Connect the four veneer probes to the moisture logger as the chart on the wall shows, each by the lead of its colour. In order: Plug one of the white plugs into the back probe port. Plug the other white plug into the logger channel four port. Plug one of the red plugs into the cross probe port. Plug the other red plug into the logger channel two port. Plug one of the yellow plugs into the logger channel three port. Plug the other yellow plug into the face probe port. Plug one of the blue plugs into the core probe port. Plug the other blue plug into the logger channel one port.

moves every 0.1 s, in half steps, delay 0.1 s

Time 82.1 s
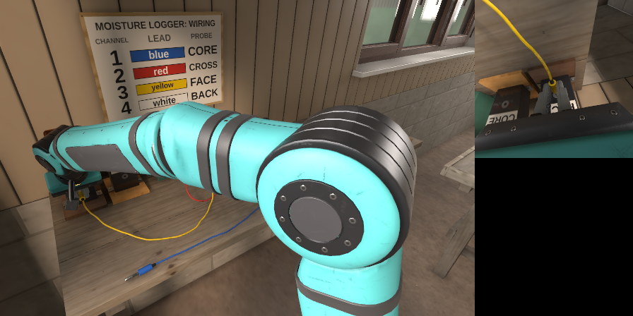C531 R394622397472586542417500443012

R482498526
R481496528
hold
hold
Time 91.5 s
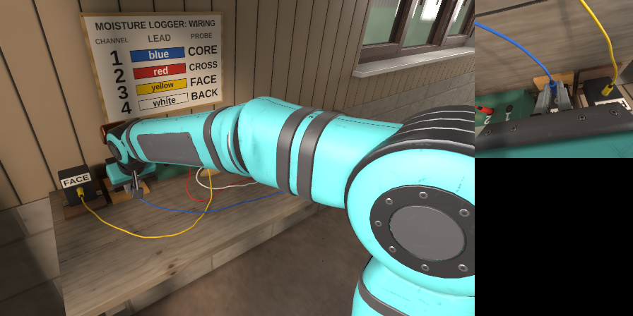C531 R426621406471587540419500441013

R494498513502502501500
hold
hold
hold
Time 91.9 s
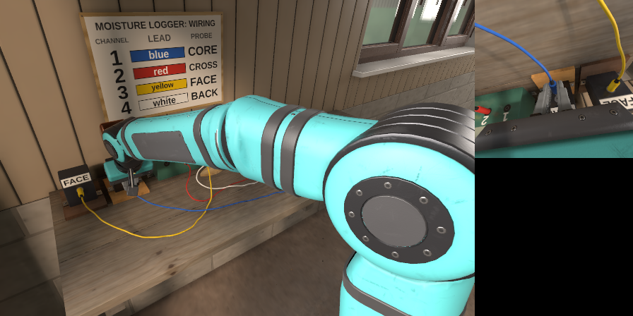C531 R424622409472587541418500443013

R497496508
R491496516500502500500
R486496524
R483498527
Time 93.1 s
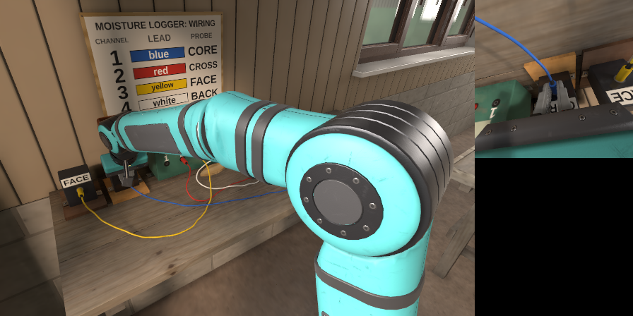C531 R418622418473587540417501444013

hold
hold
R498498503
R502498497
R503498495
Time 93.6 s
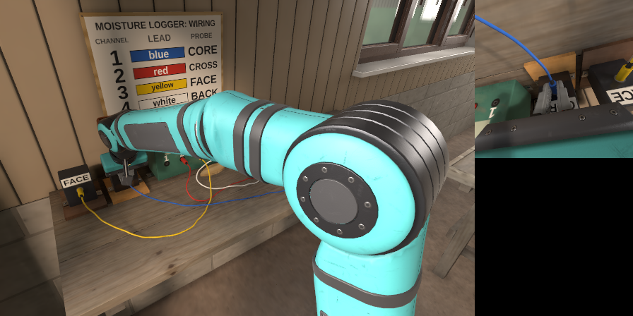C531 R418622418474588540417501444013

hold
R504496498503500502500
R504496498
hold
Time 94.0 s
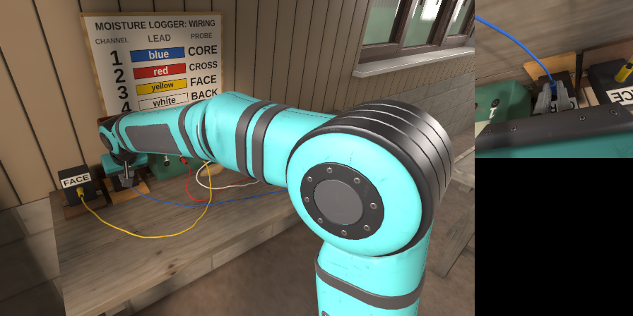C531 R418622418472587541417500444013

hold
R504496498500500500518
hold
hold
hold
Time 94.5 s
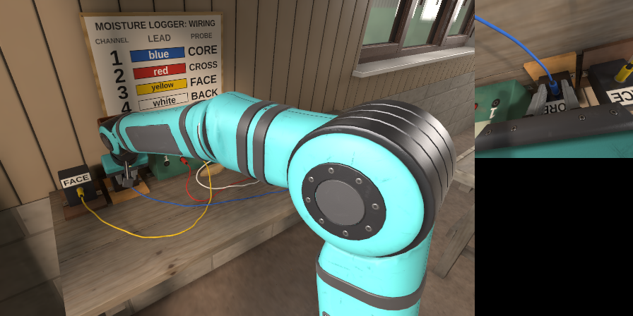C531 R418622418472587541417500444031

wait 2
R510470490502502501500
R523444484502504501500
R557426483502514501500
R592430492500524500500
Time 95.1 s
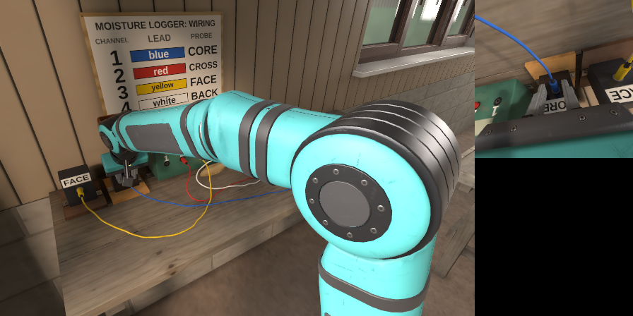C531 R420618416472586542417500445031

R625454505500534500500
R644476517500538500500
R653494524500542500500
R656502526500544500500
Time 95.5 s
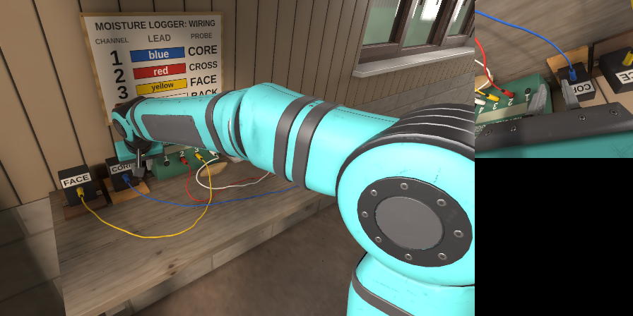C531 R435611417478586546410500457031

R657504529500544500500
R660504529500544500500
R660506529501544498500
R660506528500544498500
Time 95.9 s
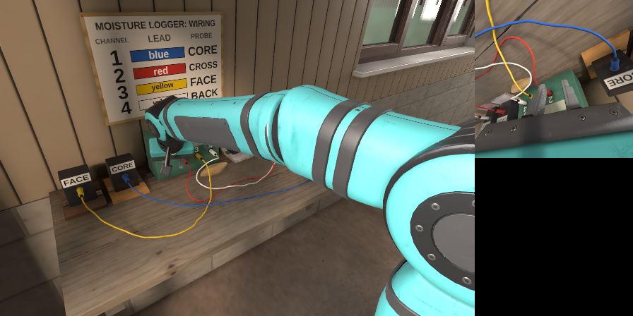C531 R458611421488586549402499478031

R659506529500544498500
R658504529500544498500
R659506528500546498500
R658504527500546498500
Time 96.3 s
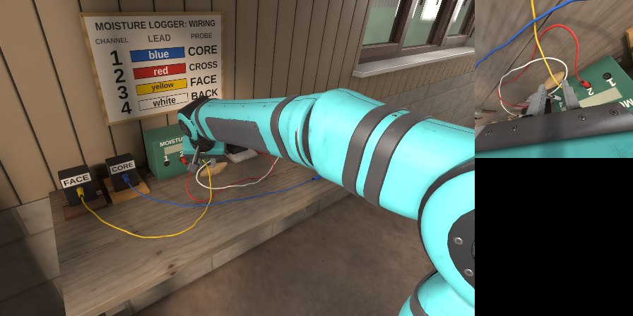C531 R482613426499586550400499500031

R660506528500546498500
R659506528500544498500
R660506527500544498500
R659506527500544498500
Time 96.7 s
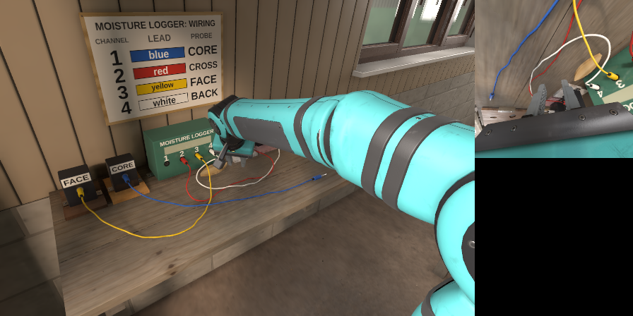C531 R505614430511587549403499524031

R659504526501544498500
R658504529501544497500
R659506529501546497500
R658508528501546497500
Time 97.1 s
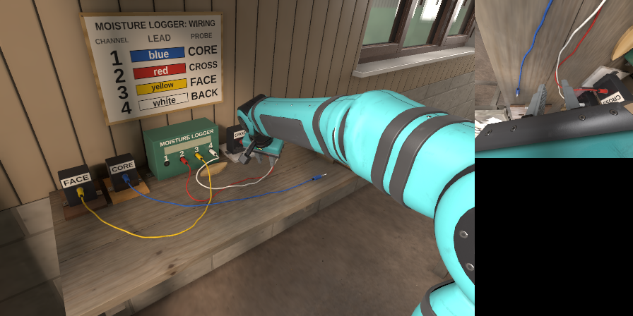C531 R529615434522587545411499545031

R657514527501546497500
R652520526501544497500
R637530522499542498500
R618538518499536498500
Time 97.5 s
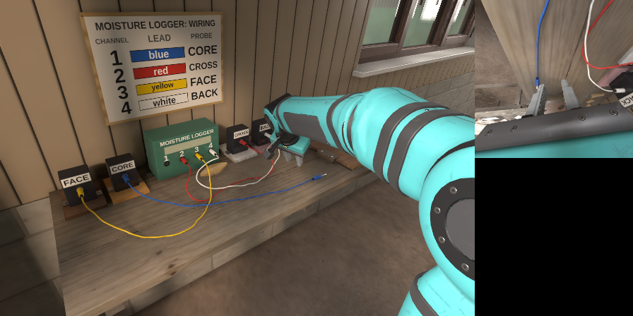C531 R553617439532587539424499565031

R590538513499528499500
R563532510501520499500
R537520503501512498500
hold
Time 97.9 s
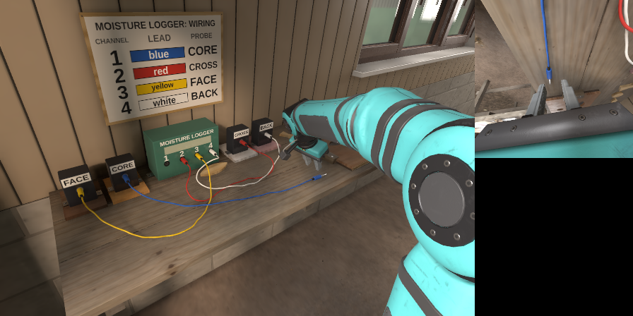C531 R568622441538587532436500577031

hold
hold
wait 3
R498498499
hold
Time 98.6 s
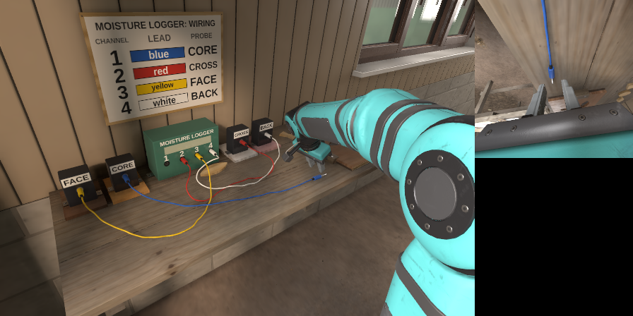C531 R571624442539586531438500578031

R497498498
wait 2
R503508500500510500500
R507522501500518500500
R510540503500526500500
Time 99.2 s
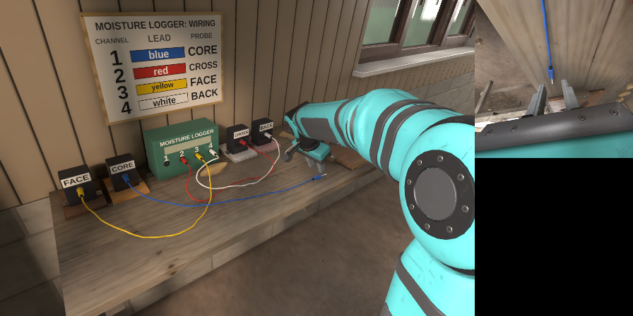C531 R571624442540586531440500580031

R512552504500526500500
R508552503498520499500
R504546500
R501528498
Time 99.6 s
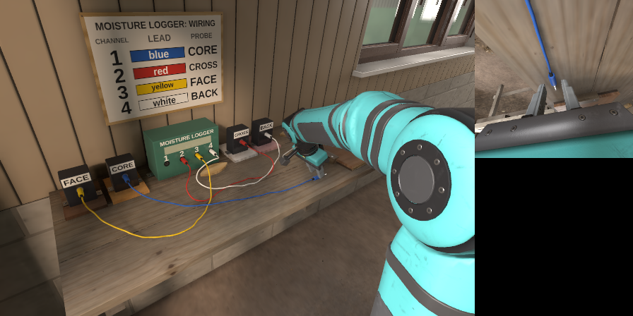C531 R572631442543586526449500586031

R501514498500502500500
hold
R498500499500500500469
R498498499
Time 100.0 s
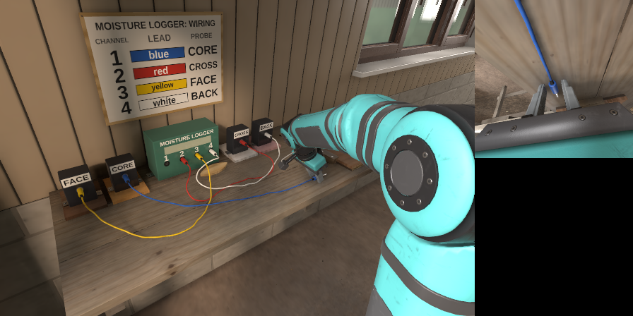C531 R572635442544586524451500587031

R499498497500500500500
hold
hold
hold
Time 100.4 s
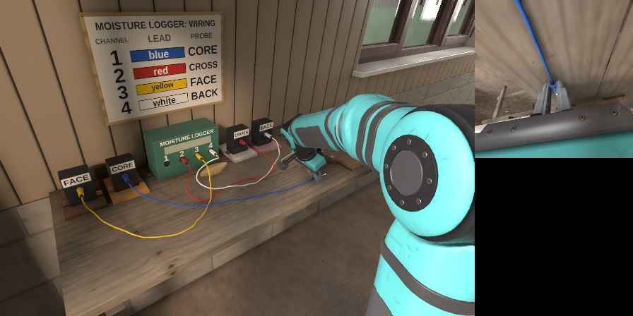C531 R572635442544587524451500587012

hold
R490470497500494500500
R481440494500488500500
R454410488500476500500
R429398479502466501500
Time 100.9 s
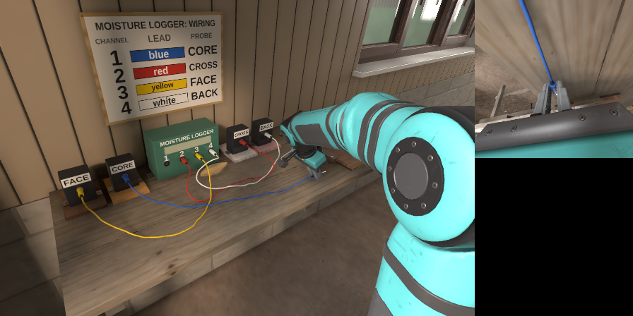C531 R571631442543587526448500586012

R399416473502456501500
R379440468502452501500
R364468463499448502500
R358484461499446501500
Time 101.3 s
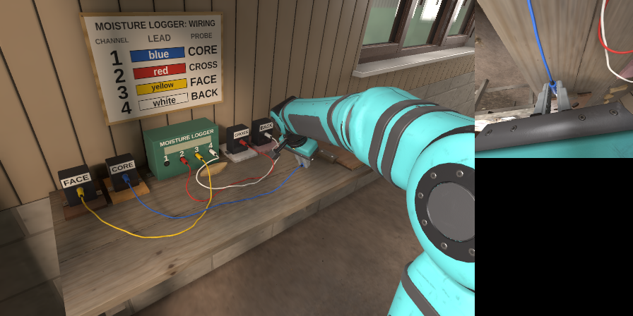C531 R556618438537586535431500572012

R356492459499446501500
R354494458500446503500
R355494457500446503500
R354496460499446503500
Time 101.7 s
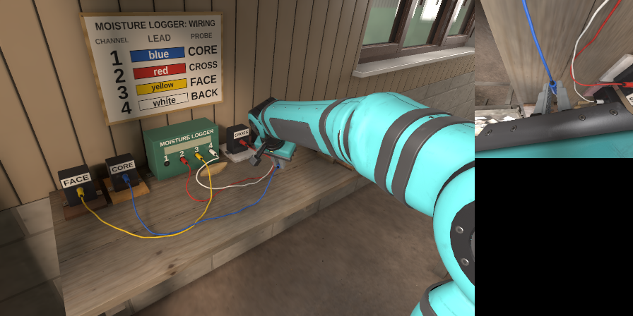C531 R534617433526587543414501550012

R354496460501446502500
R355494460501446502500
R353496458501446502500
R354496457499444502500
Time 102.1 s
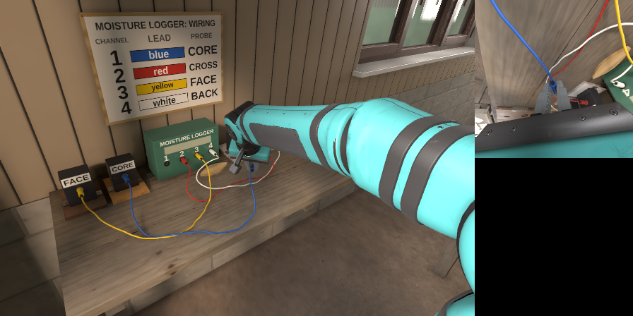C531 R512616427513586549403501524012

R354496457499444504500
R355496457498444502500
R355494459500446504500
R354496460500446502500
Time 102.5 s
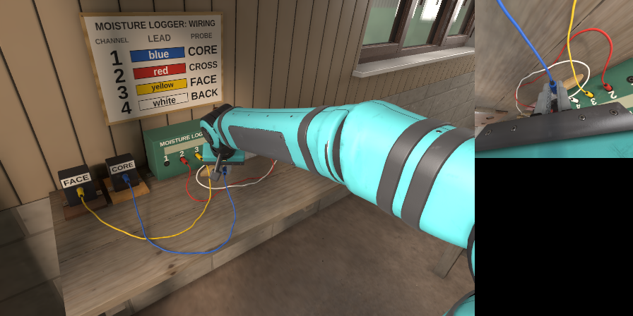C531 R490616421498587550400501495012

R358498466500446502500
R366502477500448502500
R381512502500450502500
R396522525499452502500
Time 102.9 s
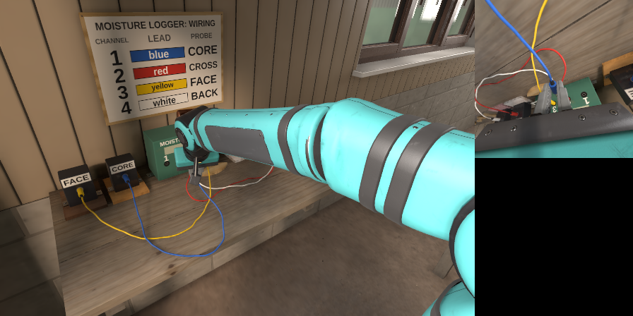C531 R467616416483587547406501465012

R415530551499456502500
R431534566499462502500
R449526563499474502500
R463514550
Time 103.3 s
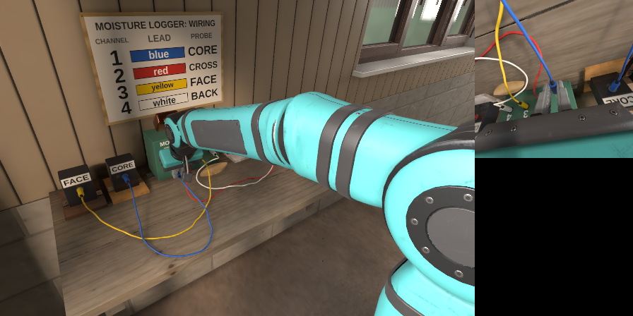C531 R455620423474587542415501447012

R481504530
hold
R498498506
hold
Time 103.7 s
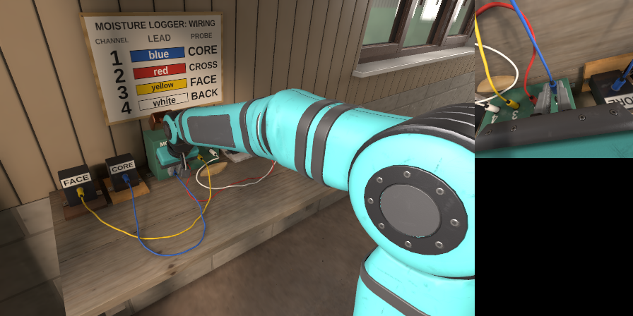C531 R452622428472587541417500444012

hold
R501498498
hold
hold
R504498498
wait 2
R499496504502498501500
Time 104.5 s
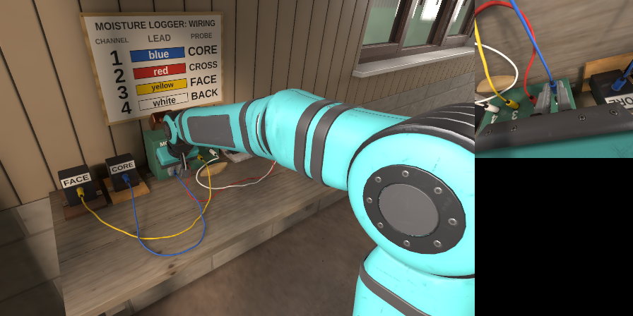C531 R452622428472587541417500444012

R495498511505498503500
R492498516
R489498519
R487498523
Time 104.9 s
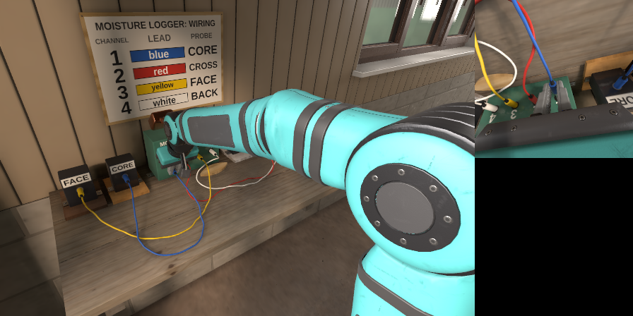C531 R451622430471586542418500443012

R487496523
R486496524
R487496522
R486496524
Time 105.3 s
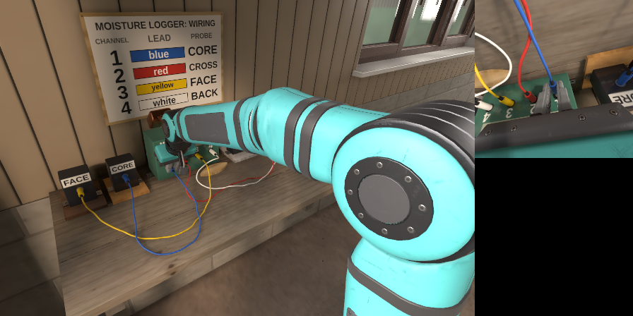C531 R449622433471586542418500443012

R485496526
R485496526
R483498527
hold
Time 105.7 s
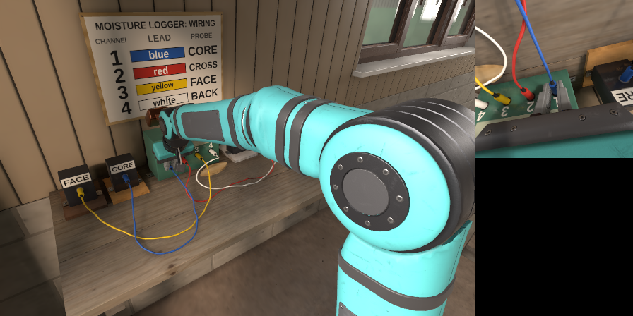C531 R447622436471586542418500443013

hold
hold
R501498503
R505496496
R506496495
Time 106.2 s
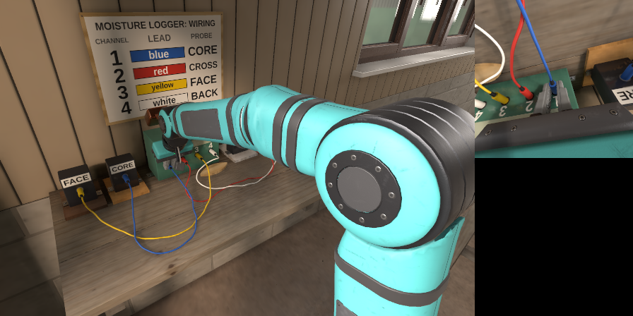C531 R446622437471586541418500443013

hold
hold
hold
R505496496500502500518
hold
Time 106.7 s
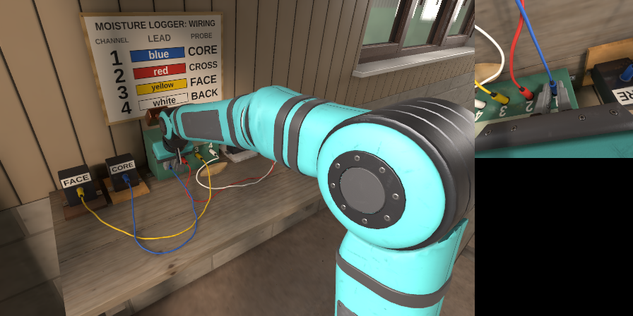C531 R446622437470586542418500443013

hold
hold
hold
hold
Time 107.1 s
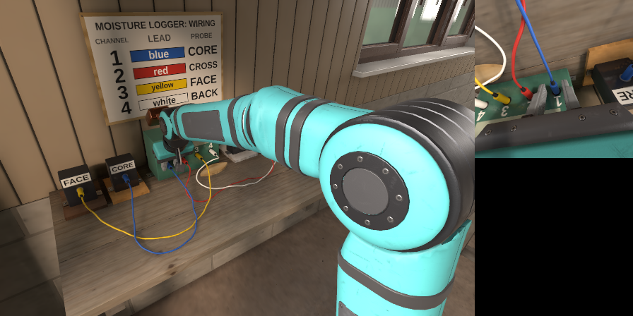C531 R447622436471586542417500444031

R510472490
R519444479500500500505
R538418458
R557408437498500499508
R577418419495500497500
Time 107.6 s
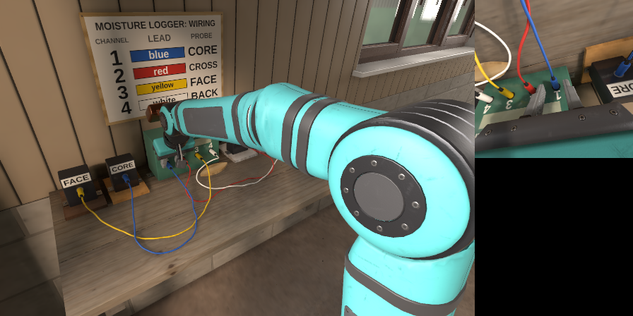C531 R449616434471586542417500444036

R592430408493500495508
R601442402492500494500
R605448400492500494508
R605450400492500494500
